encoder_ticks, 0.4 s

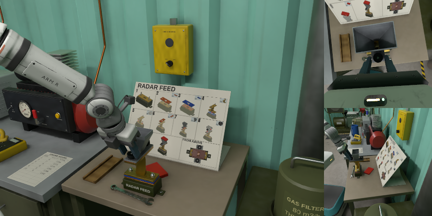R joints 15 3 128 27 29 128, 504 -70 172, 41 11 -90, 26 -96 0, 38. Torso joints 424. Camera 68 -677 612, 64 67 -38, 71 -71 -5
2220,2087,3506,2354,2374,3505,38,424

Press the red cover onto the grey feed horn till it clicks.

2191,2044,3392,2208,2558,3591,38,424
